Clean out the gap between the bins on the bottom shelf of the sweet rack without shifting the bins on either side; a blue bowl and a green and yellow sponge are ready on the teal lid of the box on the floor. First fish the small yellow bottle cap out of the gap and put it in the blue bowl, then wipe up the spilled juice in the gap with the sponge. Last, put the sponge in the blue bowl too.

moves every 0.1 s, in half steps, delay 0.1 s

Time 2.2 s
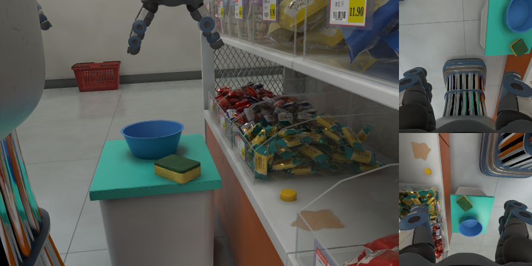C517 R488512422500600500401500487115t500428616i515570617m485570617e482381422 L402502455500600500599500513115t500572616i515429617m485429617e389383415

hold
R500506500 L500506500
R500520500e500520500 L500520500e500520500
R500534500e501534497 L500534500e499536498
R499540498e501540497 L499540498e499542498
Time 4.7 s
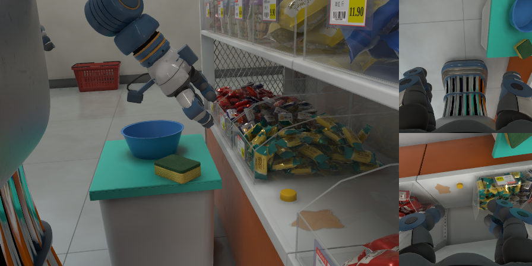C517 R499542418562577515504478597064t500456616i515542617m485542617e449428439 L402513455500600500599500513115t500572616i515429617m485429617e389393415

R525530490579566502500t500502500i500498500m500498500
R529532492581562508500t500498500i500501500m500501500
R532534493584558513500
R536538492585554517500
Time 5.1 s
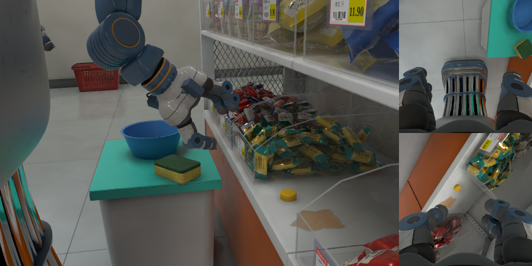C517 R505549416570567525547431555057t500459616i515539617m485539617e467442438 L402513455500600500599500513115t500572616i515429617m485429617e389393415

R542540493586552523500t500499500i500501500m500501500
R551546497587550528500
R558552497585546532500
R569560501582542536500
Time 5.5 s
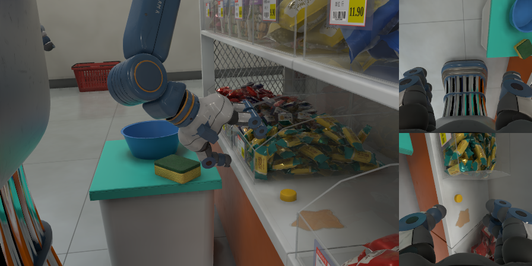C517 R515559415571559538568429482060t500458616i515541617m485541617e488456427 L402513455500600500599500513115t500572616i515429617m485429617e389393415

R577566506576536537500
R574562510556524529500
R564552512536514521500
R548540513519506514500
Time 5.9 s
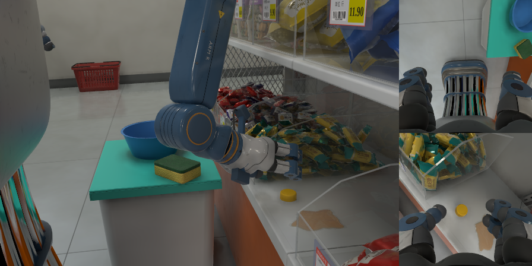C517 R531572416569553549571467437060t500458616i515541617m485541617e505468410 L402513455500600500599500513115t500572616i515429617m485429617e389393415

R532528512506502505500
R517514508501500502500
hold
R500500500
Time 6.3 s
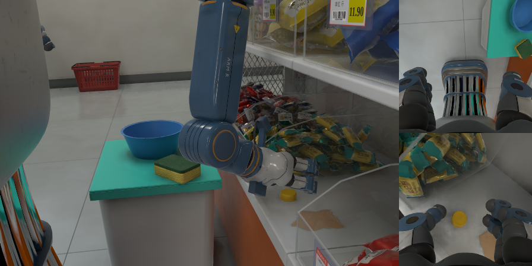C517 R538578419568553551571474434060t500458616i515541617m485541617e507473404 L402513455500600500599500513115t500572616i515429617m485429617e389393415

hold
Rt500503500i500497500m500497500
R498508504t500508500i500492500m500492500
R498516508t500512500i500488500m500488500
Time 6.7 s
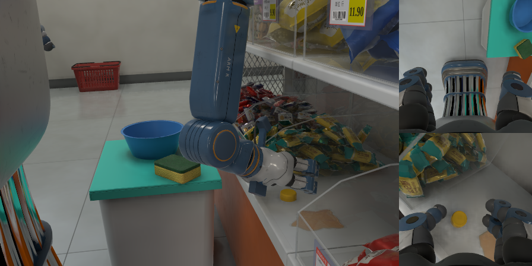C517 R538578419567553551571474434058t500459616i515540617m485540617e507473404 L402513455500600500599500513115t500572616i515429617m485429617e389393415

R499520506t500512500i500488500m500488500
R501518502t500512500i500488500m500488500
R500514500t500506500i500495500m500495500
R500510500t500503499i500497499m500497499
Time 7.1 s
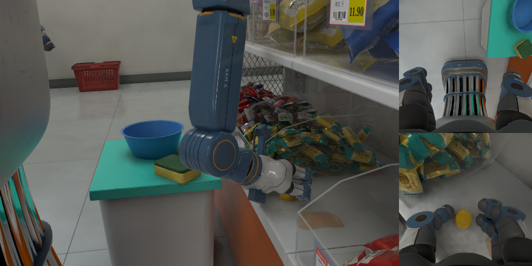C517 R537582420567553551571474434032t500472616i515527618m485527618e505476403 L402513455500600500599500513115t500572616i515429617m485429617e389393415

R499508498t500505498i500495498m500495498
R499508496t500507498i500493498m500493498
R499508496t500506498
hold
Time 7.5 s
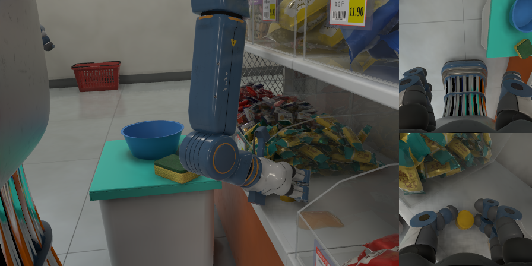C517 R537583420568552552571474434023t500477614i515522616m485525617e504478403 L402513455500600500599500513115t500572616i515429617m485429617e389393415

Rm499494498
Rm499493498
hold
hold
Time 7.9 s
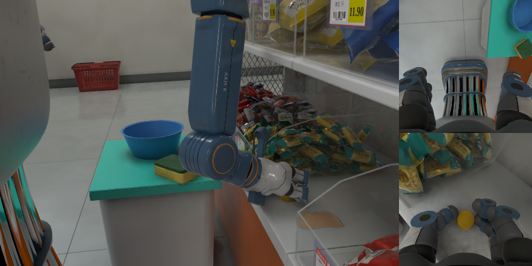C517 R537583420568552552571474434022t500478614i515519615m486525617e504478402 L402513455500600500599500513115t500572616i515429617m485429617e389393415

R485498496
R467488494
R444472499495496503500
R425462507492490506500t500502500i500501500m501495498
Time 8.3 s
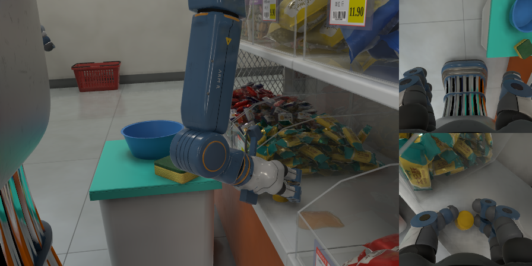C517 R532581419567554551571474435021t500478614i515519615m484524617e504477404 L402513455500600500599500513115t500572616i515429617m485429617e389393415

R411458522487484506500t500501501i500501501
R403456539484480508500t500502499
R406458557482476510500t500503498
R413462571483474511500t500505498i500499499m501495498
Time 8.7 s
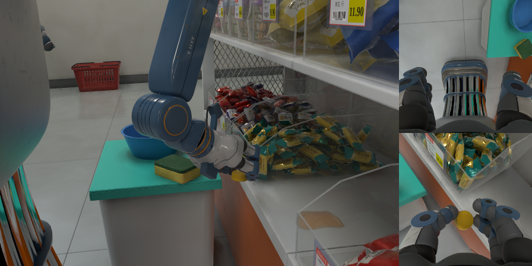C517 R512572426557563553580472448022t500477615i515520616m484524617e501466414 L402513455500600500599500513115t500572616i515429617m485429617e389393415

R422466585483472511500t500503499i500499499
R429470592485470510500t500501500i500501500m502497499
R433474597488470511500i500502501e456440542
R437476599490472510500
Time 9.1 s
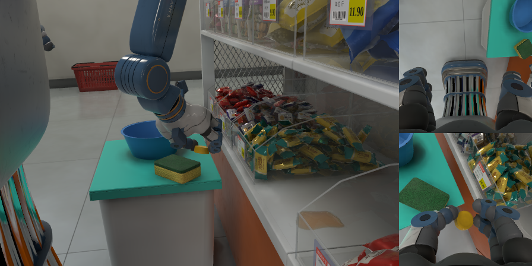C517 R495565445539573555592474470022t500477615i515520616m484524617e493452426 L402513455500600500599500513115t500572616i515429617m485429617e389393415

R442482603490474510500
R443486604492474510500
R443492604494474509500
R445496603496476508500t500503499i500499500m501496499
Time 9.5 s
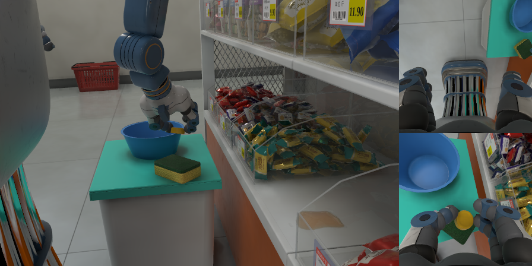C517 R482561468522579557597479491023t500477615i515521616m484524617e484442432 L402513455500600500599500513115t500572616i515429617m485429617e389393415

R447502599496480508500i500498499m501495498
R453504590497482507500t500504498
R460508576498486504500t500505498i500498499m501494498
R465508563499490503500i500498499
